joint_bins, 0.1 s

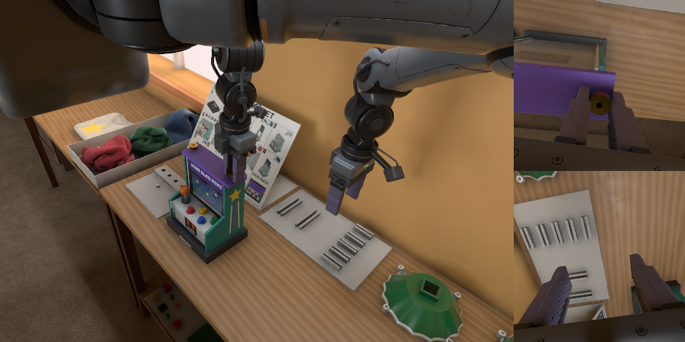R joints 94 55 -123 111 -61 -9 54, 403 -308 261, 0 0 -100, -100 0 0, 68. L joints 92 -10 -121 103 -59 -5 17, 293 -71 252, 0 0 -100, -8 -100 0, 24. Torso joints 708. Base. Camera -122 -534 728, 58 55 -60, 71 -70 6

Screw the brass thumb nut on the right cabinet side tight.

130 129 129 130 126 129 129 184 129 129 131 130 126 129 85 52 124 128 128 128
